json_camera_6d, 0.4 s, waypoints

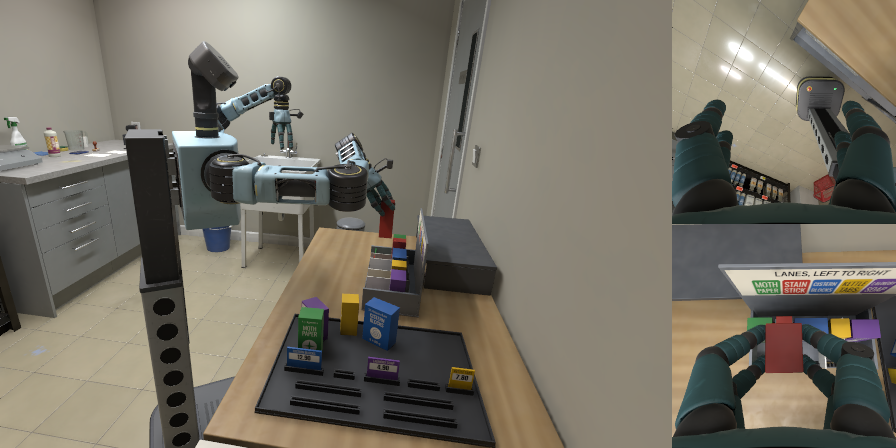R 160 -53 1157, 55 82 19, -17 33 -93, 27, tips 19 -22 130, 19 21 131, -19 22 131, -19 -22 131. L -222 -329 1501, -4 94 34, 42 33 -85, 112, tips 19 66 131, 19 -66 131, -19 -66 131, -19 66 131. Base. Camera 1431, 4 -94 -34
{"right": {"position": [0.160, -0.053, 1.157], "rotation": [0.820, -0.476, -0.316, -0.168, 0.328, -0.930], "gripper": 0.027, "thumb": [0.019, -0.022, 0.130], "index": [0.019, 0.021, 0.131], "middle": [-0.019, 0.022, 0.131], "ring": [-0.019, -0.022, 0.131]}, "left": {"position": [-0.222, -0.329, 1.501], "rotation": [0.904, -0.106, 0.413, 0.425, 0.325, -0.845], "gripper": 0.112, "thumb": [0.019, 0.066, 0.131], "index": [0.019, -0.066, 0.131], "middle": [-0.019, -0.066, 0.131], "ring": [-0.019, 0.066, 0.131]}, "base": [0.000, 0.000, 0.000]}

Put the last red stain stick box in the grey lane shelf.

{"right": {"position": [0.152, 0.015, 1.184], "rotation": [0.817, -0.478, -0.322, -0.183, 0.315, -0.931], "gripper": 0.012, "thumb": [0.019, -0.014, 0.128], "index": [0.019, 0.010, 0.127], "middle": [-0.019, 0.010, 0.127], "ring": [-0.019, -0.010, 0.127]}, "left": {"position": [-0.222, -0.329, 1.501], "rotation": [0.904, -0.107, 0.413, 0.425, 0.325, -0.845], "gripper": 0.112, "thumb": [0.019, 0.066, 0.131], "index": [0.019, -0.066, 0.131], "middle": [-0.019, -0.066, 0.131], "ring": [-0.019, 0.066, 0.131]}, "base": [0.000, 0.000, 0.000]}
